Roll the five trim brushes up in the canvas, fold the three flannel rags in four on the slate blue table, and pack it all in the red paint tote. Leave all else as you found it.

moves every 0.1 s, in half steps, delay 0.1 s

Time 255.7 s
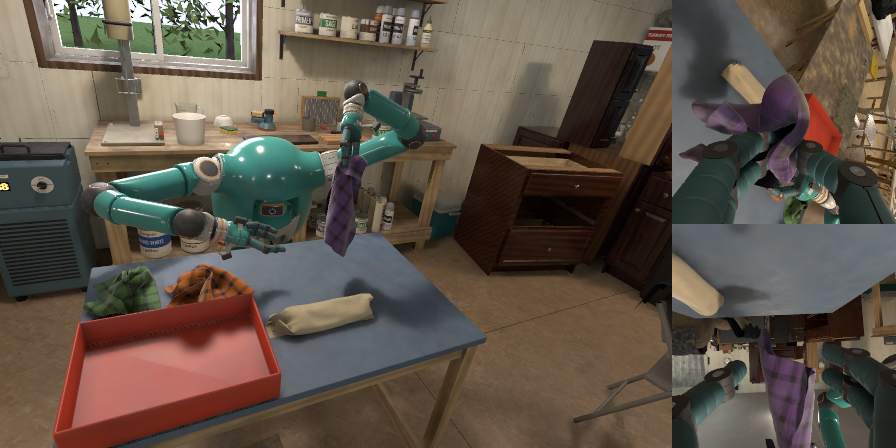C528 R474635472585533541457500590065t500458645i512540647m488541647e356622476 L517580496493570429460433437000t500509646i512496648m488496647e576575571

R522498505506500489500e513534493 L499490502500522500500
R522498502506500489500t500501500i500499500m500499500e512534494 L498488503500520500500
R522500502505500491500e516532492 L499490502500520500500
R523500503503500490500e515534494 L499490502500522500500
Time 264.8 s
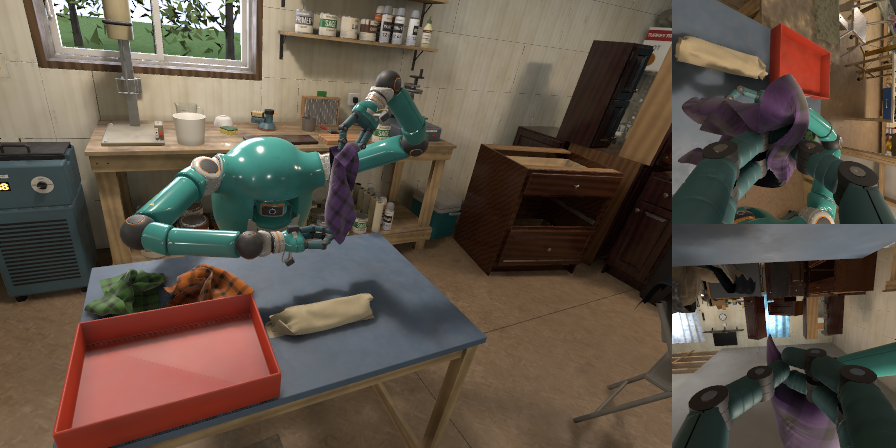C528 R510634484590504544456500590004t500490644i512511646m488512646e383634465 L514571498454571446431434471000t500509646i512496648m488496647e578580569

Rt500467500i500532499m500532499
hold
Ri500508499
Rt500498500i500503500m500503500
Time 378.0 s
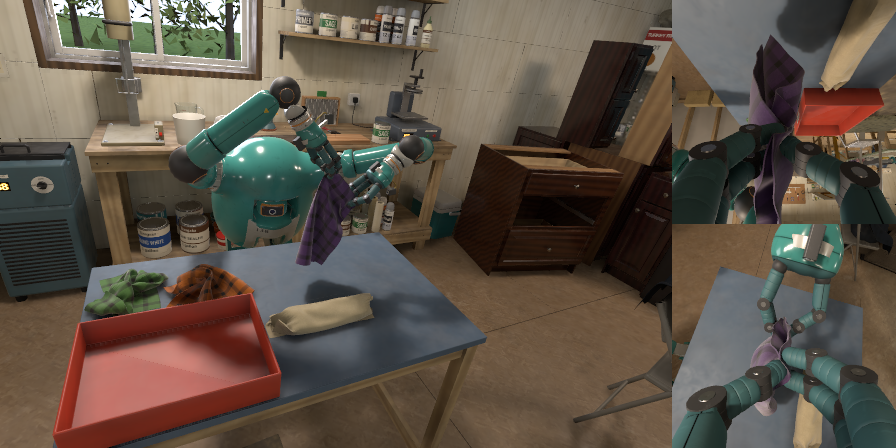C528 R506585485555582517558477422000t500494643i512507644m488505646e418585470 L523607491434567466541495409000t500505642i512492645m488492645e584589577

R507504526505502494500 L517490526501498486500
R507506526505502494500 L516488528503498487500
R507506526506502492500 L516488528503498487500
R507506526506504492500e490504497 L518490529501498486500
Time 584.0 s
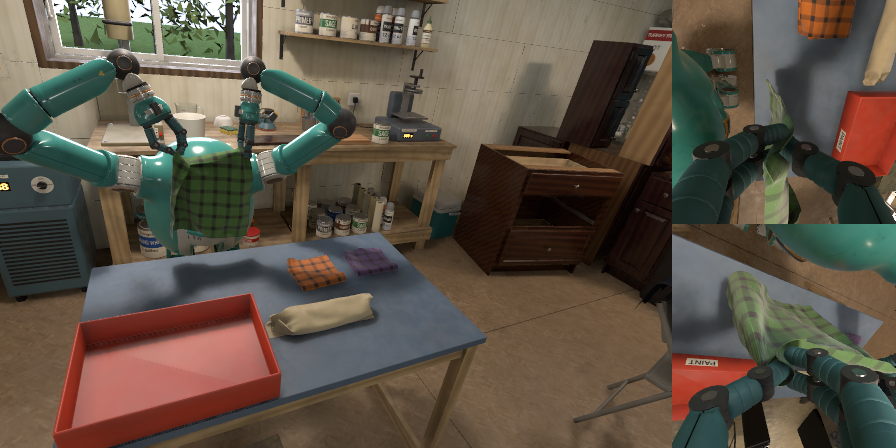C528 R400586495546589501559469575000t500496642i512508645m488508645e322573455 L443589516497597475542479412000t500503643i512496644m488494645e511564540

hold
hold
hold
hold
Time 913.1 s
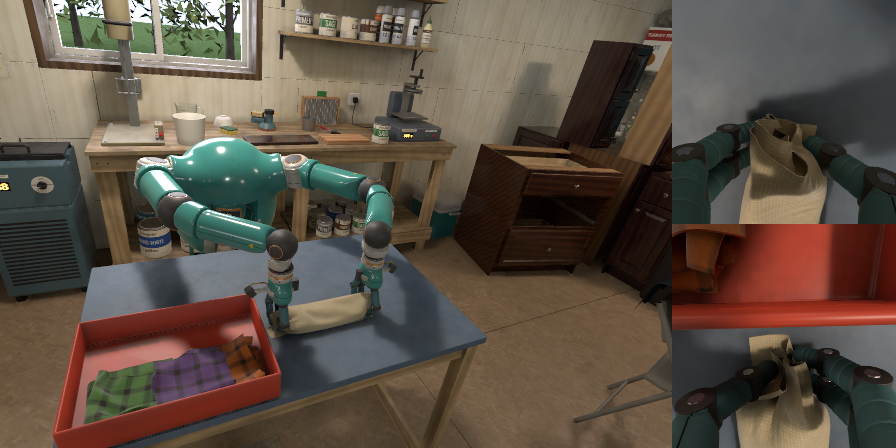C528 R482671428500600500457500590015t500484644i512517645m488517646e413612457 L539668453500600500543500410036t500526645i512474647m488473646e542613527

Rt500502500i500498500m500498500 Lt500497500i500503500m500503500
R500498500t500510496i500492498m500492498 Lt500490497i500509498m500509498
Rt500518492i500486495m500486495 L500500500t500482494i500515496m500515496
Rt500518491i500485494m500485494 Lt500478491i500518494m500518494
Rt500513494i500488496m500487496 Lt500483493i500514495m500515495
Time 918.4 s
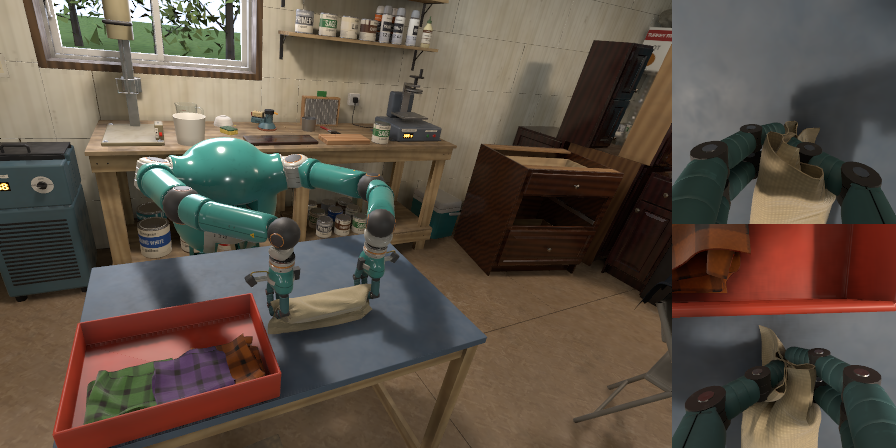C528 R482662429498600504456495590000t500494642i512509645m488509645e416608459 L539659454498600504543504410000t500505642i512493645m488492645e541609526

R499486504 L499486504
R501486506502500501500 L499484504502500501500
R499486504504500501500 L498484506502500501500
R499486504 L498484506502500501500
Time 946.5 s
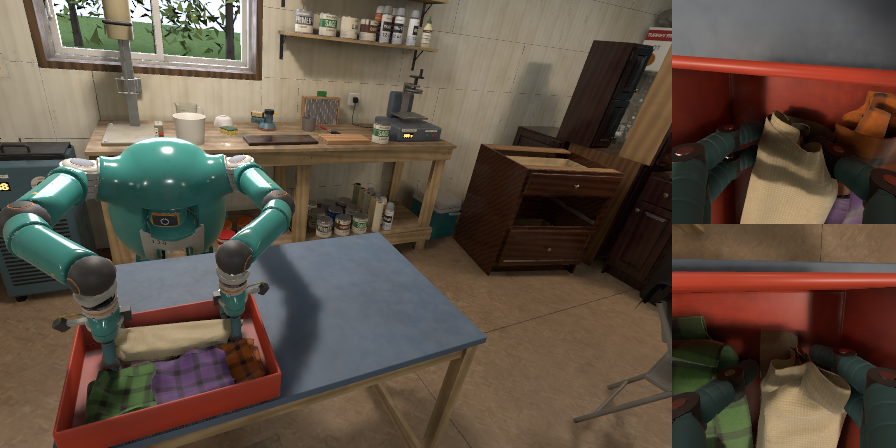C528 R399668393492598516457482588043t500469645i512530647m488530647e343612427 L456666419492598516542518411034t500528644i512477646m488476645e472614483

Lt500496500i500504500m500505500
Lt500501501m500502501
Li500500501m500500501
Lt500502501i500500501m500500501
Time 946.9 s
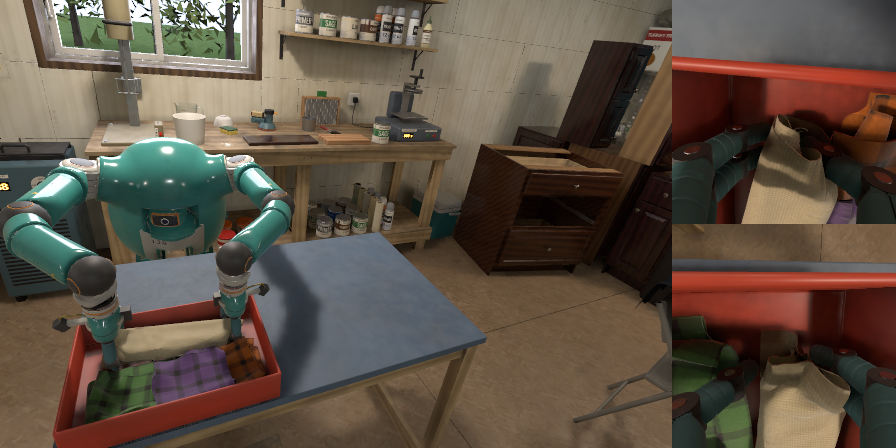C528 R399667393492598516457482588043t500469645i512530647m488530647e343612427 L456666419492598516542518411023t500522643i512482645m488481645e472614483

hold
hold
R497500498i500501500 L502498501t500503501i500499500m500499500
R491498495t500499500m500501500 L506496502i500496501m500497501
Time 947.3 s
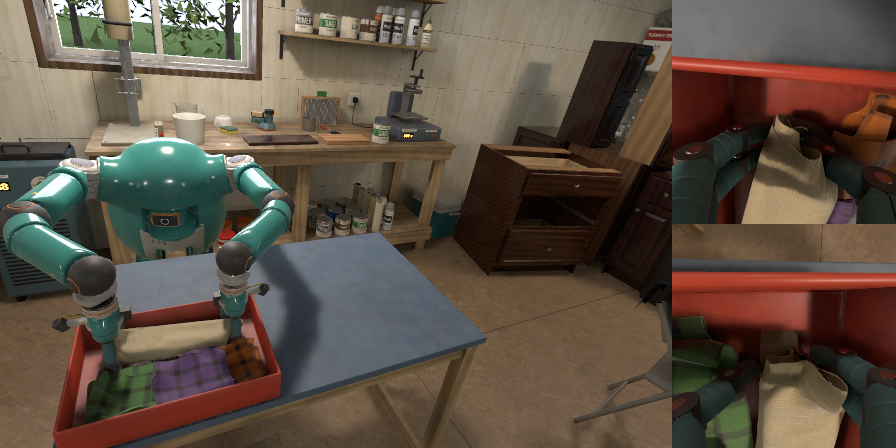C528 R399667393492598516457482588043t500469645i512530647m488530647e343612427 L456666419492598516542518411024t500522644i512482646m488481646e472614483

R487496494 L512494504t500508501i500489501m500490501
R485494493 L515492507t500508501i500488501m500489501
R483492492 L515492507i500491500
R482492491t500499500i500501500e488486499 L515492507i500496500m500496500
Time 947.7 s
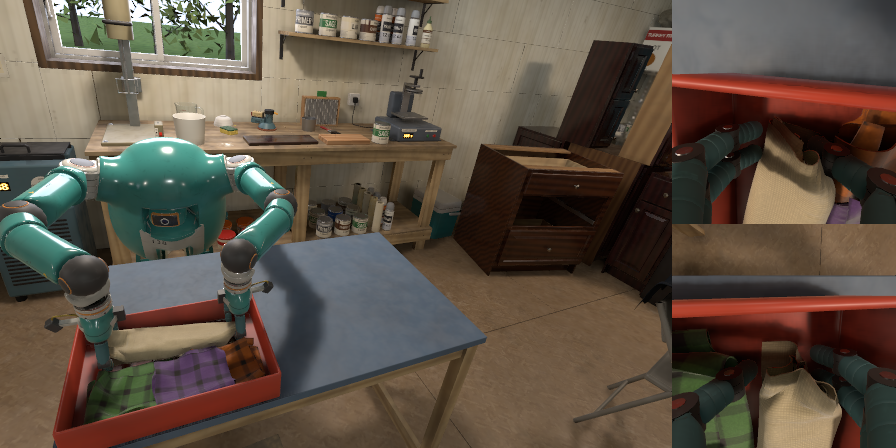C528 R396666392492598516457482589045t500468645i512530647m488531647e340611426 L459664421492598516543518411043t500531645i512471647m488471647e475613484

R480492489e490488497 L517492508i500498500m500498500
R482492491m500501500 L517492508t500501500m500498500
R489492494 L512492504
R494486495t500499500i500501500 L507488501498500499500t500501500i500499500
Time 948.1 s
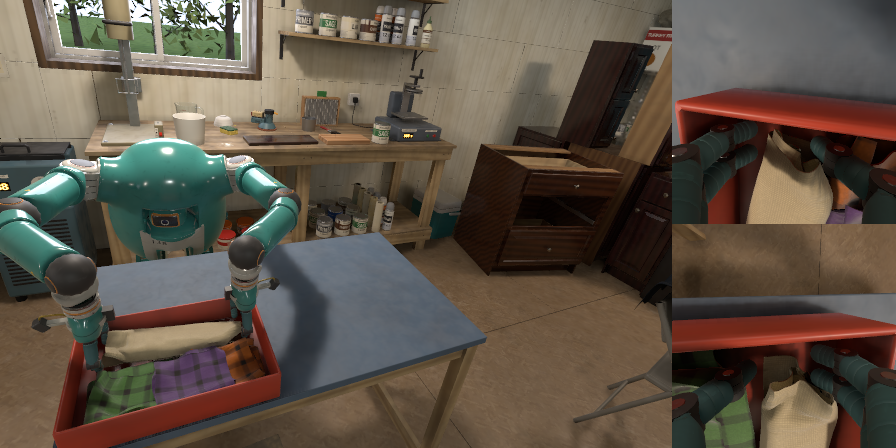C528 R392664390492598516457482588046t500468645i512531647m488531647e338610426 L462663422492598516542518411046t500532645i512469647m488469647e477613486

R497486498497500500500 L504488501
R498484499t500499500i500501500m500501500 L503484500497500498500t500501500i500498500
R498480499498500499500 L500480500i500499500
R498478499498500499500t500499500i500501500 L500478500498500499500t500501500i500499500m500499500
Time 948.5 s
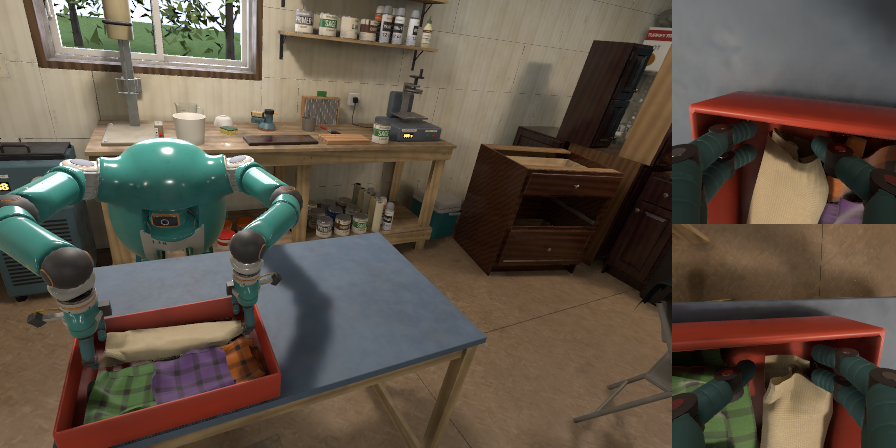C528 R392661389493599515457483589048t500467645i512532647m488532647e337608426 L462659422493599515543516411048t500533645i512468647m488468647e478611486

R500478500497500498500 L501478498498500499500
R500478500t500499500i500501500m500501500 L501478498t500501500i500499500
R500478500497500500500 L502478501496500499500
R500480500497500500500t500499500i500501500m500501500 L500480500t500501500i500499500m500499500
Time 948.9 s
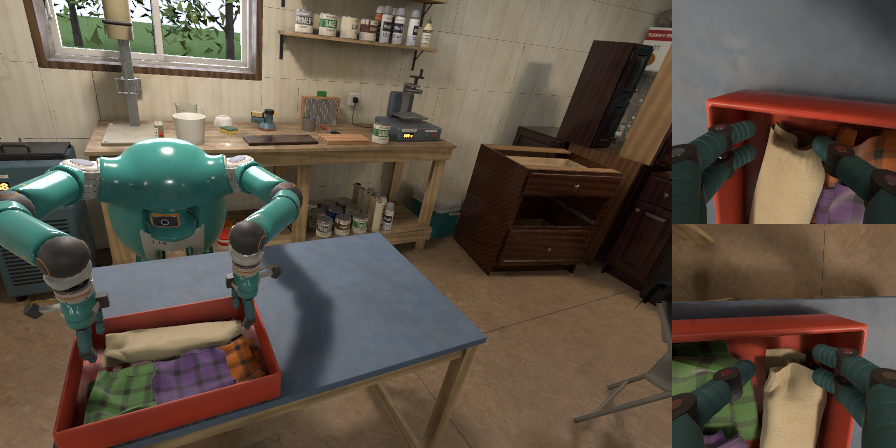C528 R392657389494599513457485589049t500466645i512532647m488533647e336606426 L463655422493599514543515411049t500534645i512468647m488468647e477609486

R499480502496500499500m500501500 L502480501497500498500i500499500
R497480500495500496500t500499500i500502500m500501500 L499480502497500498500t500501500i500498500m500498500
R500480500495500496500i500501500m500501500 L500480500496500499500t500501500i500499500
R502480501t500499500i500501500m500502500 L498480499496500499500t500502500i500499500
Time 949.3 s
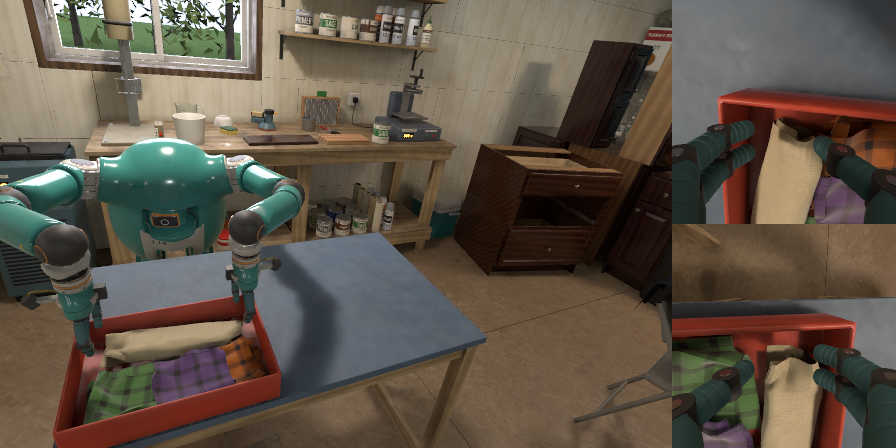C528 R391652389495599510457489589051t500465645i512534647m488533647e334604426 L463651422495599510543512410051t500534645i512466647m488467647e479607488

R502480501496500499500t500499500i500501500m500501500 L500480500495500496500t500501500i500499500
R499480502496500499500t500498500m500501500 L499480502495500496500t500501500m500499500
R499480502497500498500t500499500i500501500m500501500 L499480502496500499500i500499500
R502480501497500498500t500499500i500502500 L497480500496500499500t500501500i500499500m500499500
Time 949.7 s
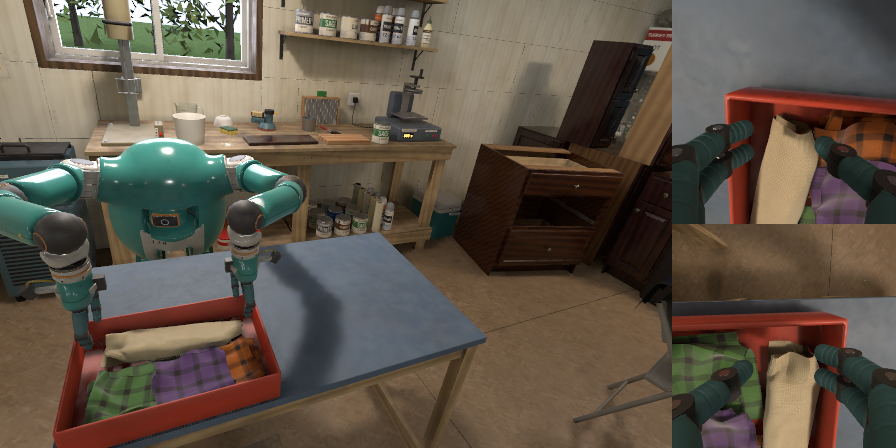C528 R391648389496600507457492590053t500464645i512534647m488534647e333602426 L462646422497600507543508410053t500536645i512466647m488466647e479604489

R502480501494500498500m500501500 L498480499497500498500i500499500m500499500
R500480503i500501500e492484504 L500480500497500498500t500501500i500499500
R500484503497500498500e493486502 L499484502496500499500
R500490503e494494501 L499490502
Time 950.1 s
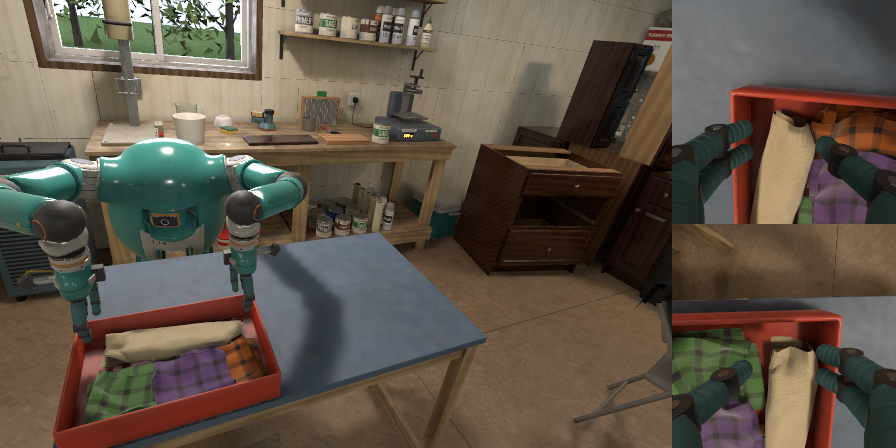C528 R392643390498600504457495590054t500464645i512536647m488535647e331599427 L462642422498600504543505410054t500536645i512465647m488465647e480602490

Re497498500 L500496500
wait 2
L500500500
R500498500t500498500i500502500m500502500 L499498502t500502500i500498500m500498500
R498494503497500500500 L498494506498500499500
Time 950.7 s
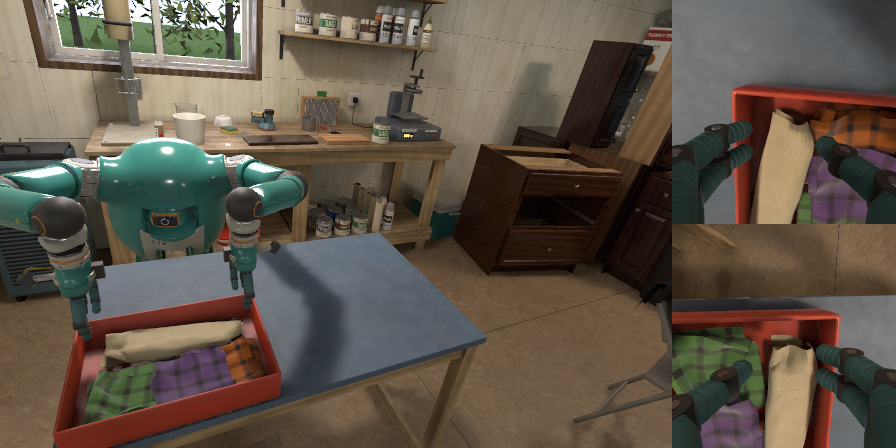C528 R392643390498600504456496590054t500464645i512536647m488535647e331598427 L462641422498600503543504410055t500536645i512465647m488465647e480601490

R494488511t500496500i500504500m500504500 L500488513497500498500t500504500i500496500m500496500
R491480518497500498500t500496500m500504500 L499480520497500498500i500496500m500496500
R487474523497500498500t500496500i500504500m500504500 L499474527496500499500t500504500i500496500m500496500
R484472523494500498500t500496500i500504500m500504500 L499474530494500498500t500504500i500496500m500496500
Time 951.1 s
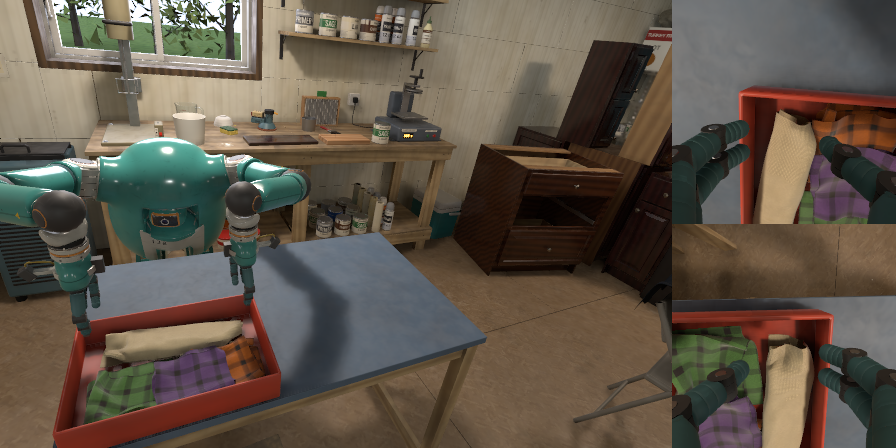C528 R391640392499600502456498590061t500460645i512539647m488538647e328597427 L462639425499600502543502410061t500540645i512461647m488462647e483600493

R485474526t500496500i500504500m500504500 L499474530t500504500i500496500m500496500e520474529
R485476526497500498500t500495500i500505500m500505500 L498476532497500498500t500505500i500495500m500495500
R485478526497500498500 L498476532496500499500
R485480526494500498500t500495500i500505500m500505500 L500480533496500499500t500505500i500495500m500495500
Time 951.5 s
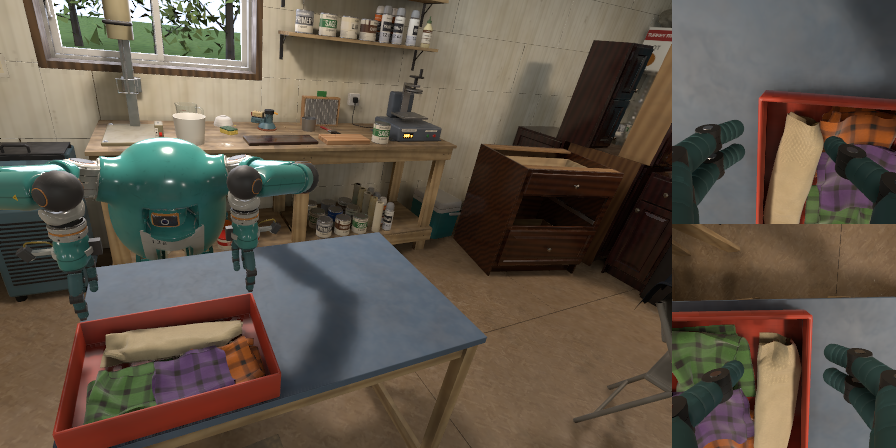C528 R387634398501600498456503590072t500455645i512544647m488544647e319594428 L461633433501600498543497410072t500545645i512456647m488456647e489595500

R483482528 L500482533494500498500
R483484528497500498500t500495500i500505500m500506500e468488508 L498484534495500496500t500505500i500495500m500494500
R482486529497500498500m500504500e467486510 L497486536497500498500m500496500
R482488529496500499500t500495500i500506500m500506500 L497488536497500498500t500505500i500494500m500494500
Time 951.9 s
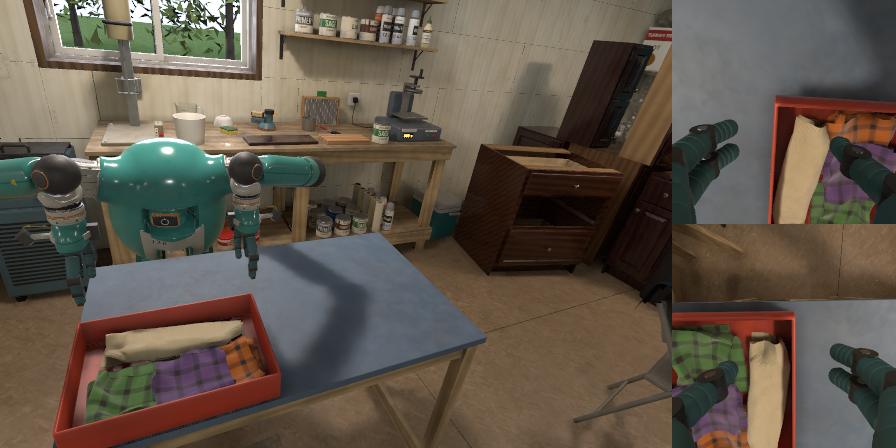C528 R384630403503600494456506590080t500451645i512548647m488548647e314592429 L461629439503600494543493410081t500550645i512452647m488452647e492594505

R482490529496500499500t500497500i500503500m500503500 L499488537496500499500t500503500i500497500m500497500
R482490529497500498500t500494500i500506500m500505500 L499488537t500506500i500494500m500495500
R482490529497500498500t500497500i500503500m500503500 L499490537498500499500t500503500i500497500m500497500
R481490531t500494500i500506500m500506500 L497490539497500498500t500506500i500494500m500494500
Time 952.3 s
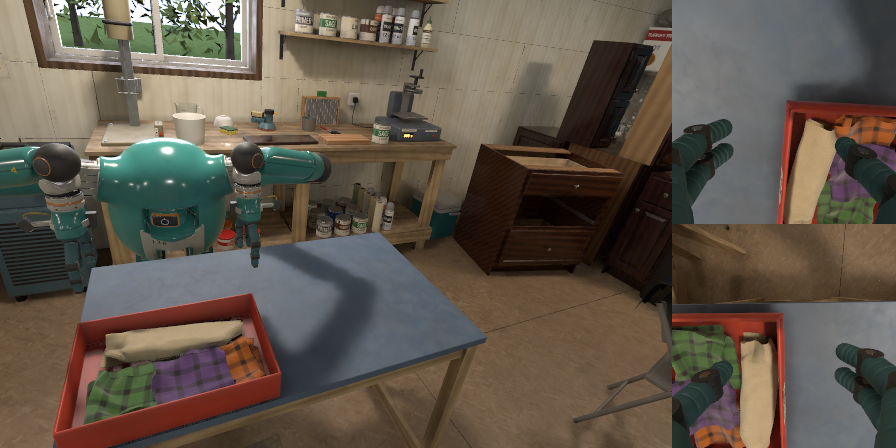C528 R380628410504600491457510590090t500446645i512553647m488553647e308590431 L460627447504600491543491410091t500555645i512447647m488447647e496592511

R481490531497500498500t500498500i500503500m500503500 L498490542496500499500t500502500i500497500m500497500
R481492531t500494500i500506500m500506500 L498490542496500499500t500506500i500494500m500494500
R481492534496500499500t500497500i500503500m500503500 L498490542497500498500t500503500i500497500m500497500
R481494534t500494500i500506500m500506500 L498490542497500498500t500506500i500494500m500494500
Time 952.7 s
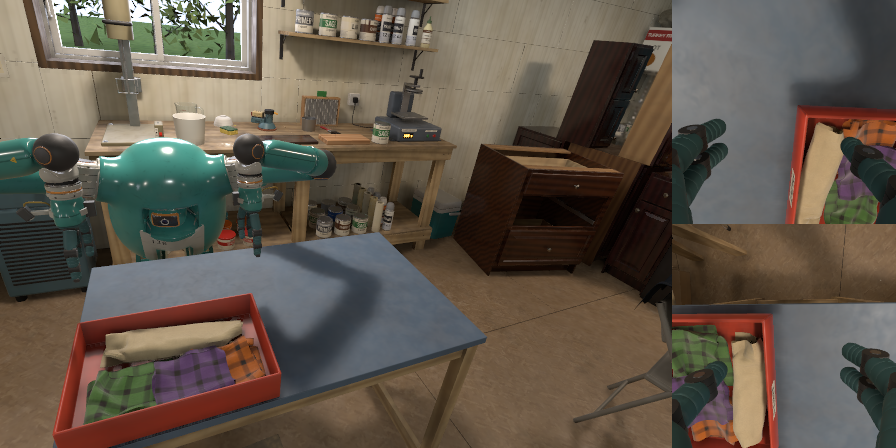C528 R376626416506599489457513589101t500441645i512559647m488558647e302590432 L460625456505599488543487411101t500559646i512441647m488442647e499591518

R481494534497500498500t500497500i500503500m500503500 L499492543t500503500i500497500m500497500
R478494534497500498500t500494500i500506499m500506499 L498494544497500500500t500506500i500494500m500494500
R478494534t500497500i500503499m500503499e473490515 L497494543496500499500t500503500i500497500m500497499
R480496535497500500500t500494500i500506500m500506500 L498494544497500498500t500506500i500494500m500494500
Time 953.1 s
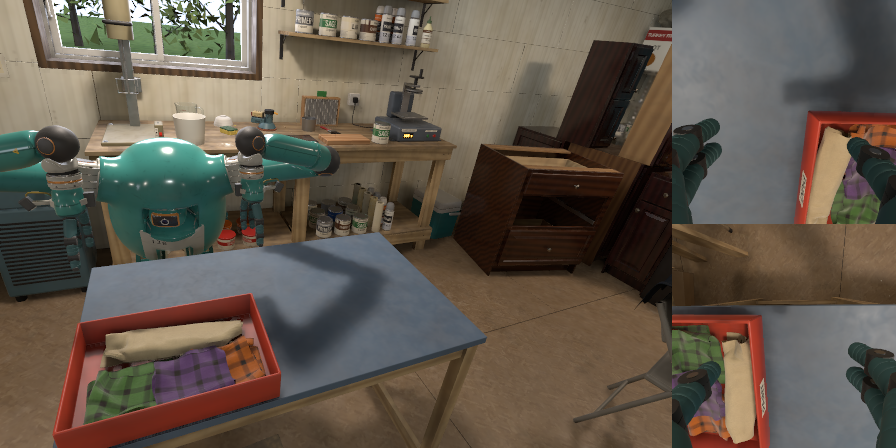C528 R371624424507599485457517589114t500434645i512565647m488565647e295588436 L459623466507599485543484411115t500567646i512435647m488435647e503590527

R480496535496500499500t500498500i500503500m500503500 L497494546497500498500t500503500i500497500m500497500
R479496537497500498500t500494500i500506500m500506500 L498496547497500498500t500505500i500495500m500494500
R477498535497500498500t500498500i500502500m500502500 L497498546497500498500m500497500e508492542
R482498529t500496500i500504500m500504500 L497498539t500504500i500496500m500496500
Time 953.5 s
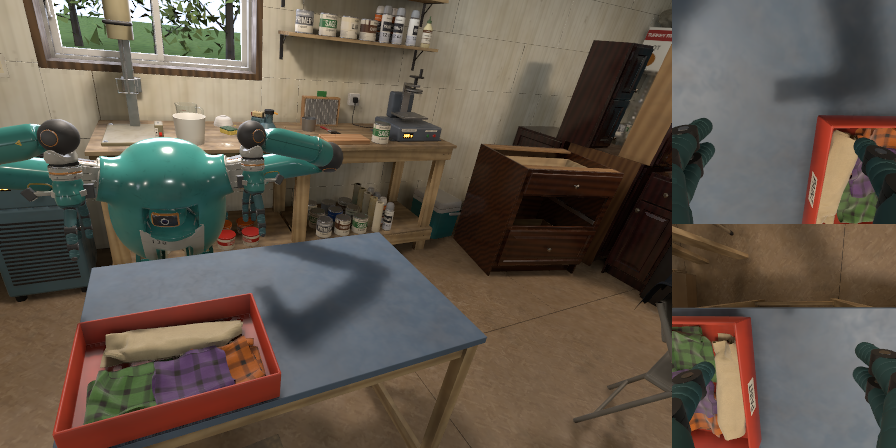C528 R367624431508598483457519588123t500429645i512570647m488570647e291587438 L459623475509598483543481412124t500571645i512430647m488430647e504590533

R488498521498500499500 L499498527500500500500
R494500511t500498500 L500500513500500500500m500499500
hold
hold
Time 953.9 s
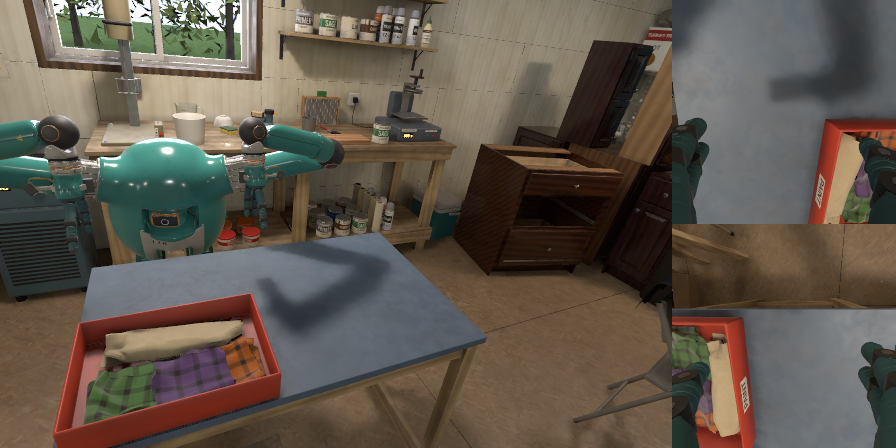C528 R364623436509598481458521588126t500425645i512574646m488574646e287587440 L458622481509598481543479412126t500575645i512426647m488426647e505589539

hold
hold
hold
hold
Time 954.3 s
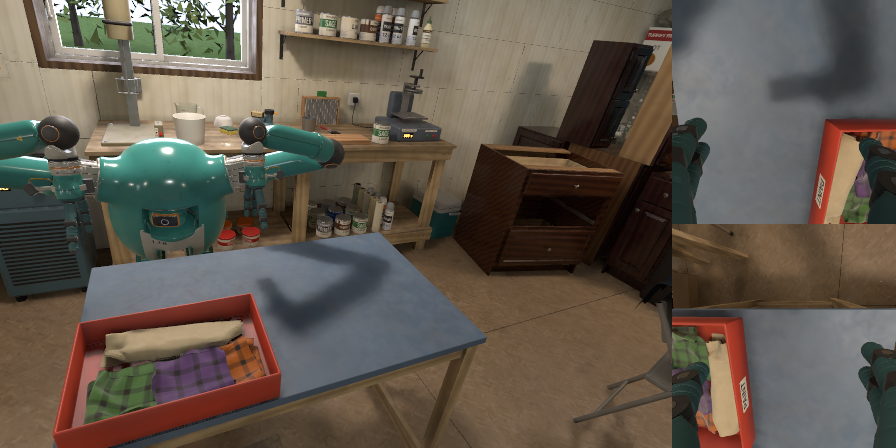C528 R364624436509598481458521588126t500425645i512574647m488574646e287587440 L458622481509598482543479412126t500575645i512426647m488426647e505589539

hold
hold
hold
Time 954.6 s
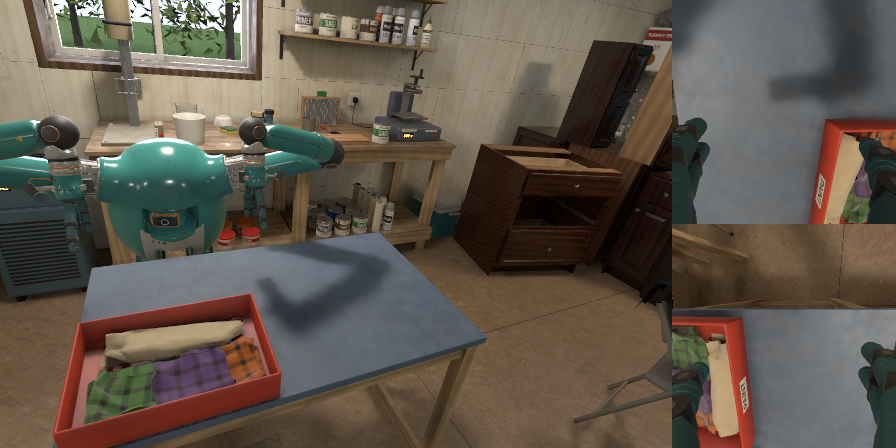C528 R364624436509598481458521588126t500425645i512574647m488574646e287587440 L458622481509598482543480412126t500575645i512426647m488426647e505589539

hold
hold
hold
hold
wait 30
done
